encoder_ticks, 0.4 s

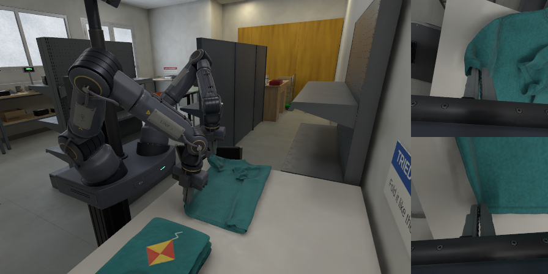R joints -1 45 19 104 -36 56 -45, 405 -94 851, -19 0 -98, 98 0 -19, 3. L joints 32 31 49 122 -57 64 -24, 360 210 900, -4 14 -99, 98 20 -1, 3. Torso joints 502. Base. Camera 770 -631 1302, -44 83 -33, 89 46 -3
2035,2564,2264,3233,1642,2680,1540,3,2409,2404,2604,3439,1397,2779,1776,3,502,0,0,2048

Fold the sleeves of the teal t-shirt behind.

2043,2595,2273,3157,1673,2756,1497,6,2375,2450,2607,3348,1376,2861,1671,5,502,0,0,2048
